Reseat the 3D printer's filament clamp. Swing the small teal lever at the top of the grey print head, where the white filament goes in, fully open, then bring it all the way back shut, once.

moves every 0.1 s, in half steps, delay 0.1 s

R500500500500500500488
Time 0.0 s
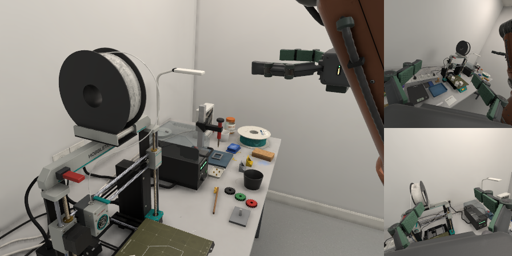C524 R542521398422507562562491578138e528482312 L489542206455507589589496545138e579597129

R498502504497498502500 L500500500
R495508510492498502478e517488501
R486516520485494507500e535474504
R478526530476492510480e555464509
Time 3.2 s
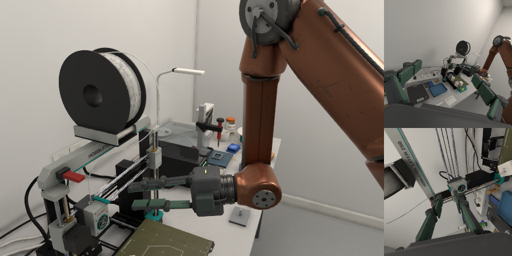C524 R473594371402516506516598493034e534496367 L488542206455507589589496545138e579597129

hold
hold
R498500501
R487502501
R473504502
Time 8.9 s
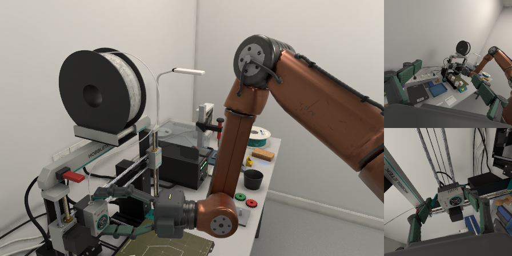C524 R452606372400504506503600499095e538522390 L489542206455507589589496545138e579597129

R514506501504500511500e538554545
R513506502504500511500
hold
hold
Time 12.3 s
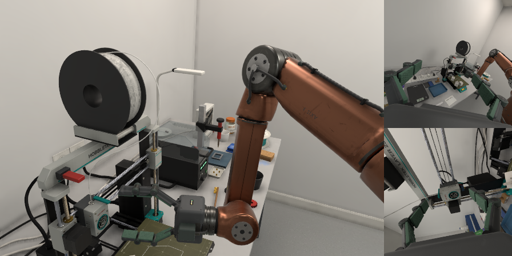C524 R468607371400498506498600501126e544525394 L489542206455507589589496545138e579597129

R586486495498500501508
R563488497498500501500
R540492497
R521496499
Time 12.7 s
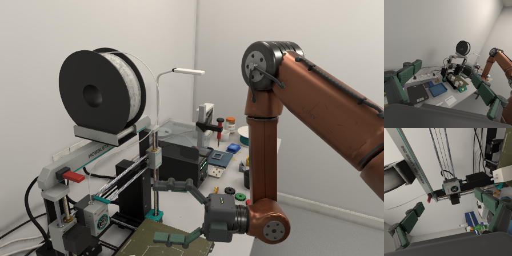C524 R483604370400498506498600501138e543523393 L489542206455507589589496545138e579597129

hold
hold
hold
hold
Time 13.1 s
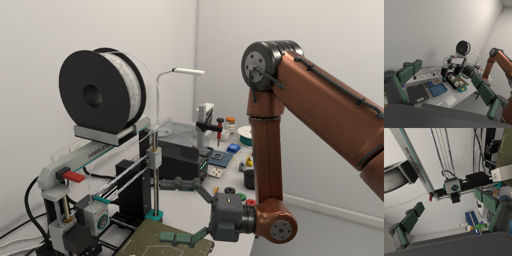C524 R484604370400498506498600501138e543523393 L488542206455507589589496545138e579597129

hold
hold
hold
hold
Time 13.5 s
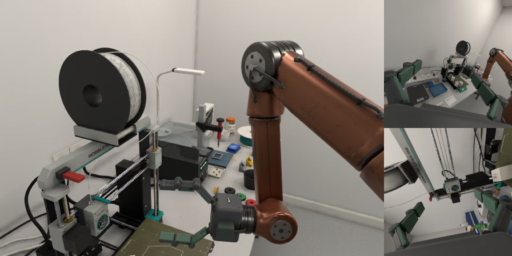C524 R484604370400498506498600501138e543523393 L489542206455507589589496545138e579597129

hold
hold
hold
hold
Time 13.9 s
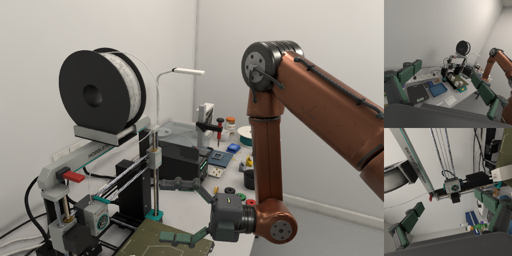C524 R484604370400498506498600501138e543523393 L489542206455507589589496545138e579597129

done
